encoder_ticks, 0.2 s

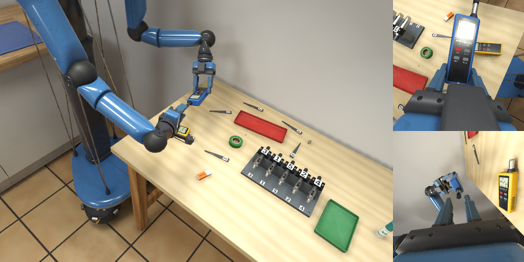R joints -4 22 55 76 -98 168, 496 25 200, -25 95 -21, 0 -22 -98, 30. L joints 23 -6 108 38 -91 -96, 454 225 167, 38 -51 -77, -92 -29 -25, 55. Torso joints 831. Base. Camera 916 -581 855, -34 61 -71, 80 59 11
2007,2299,2679,2909,932,3964,30,2311,1977,3279,2485,1012,957,55,831,0,0,2048

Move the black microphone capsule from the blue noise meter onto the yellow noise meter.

2006,2299,2679,2909,934,3964,30,2315,1977,3278,2491,1009,955,45,831,0,0,2048
